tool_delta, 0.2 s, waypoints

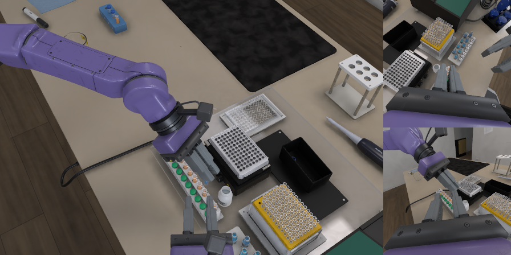R 8 613 292, -2 23 97, 100 0 2, 26. L 28 647 382, 54 76 -37, -56 0 -83, 9. Camera 806, -1 80 60, 100 1 0

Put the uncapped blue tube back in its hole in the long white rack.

R519485497498497501500 L470484482500496500497
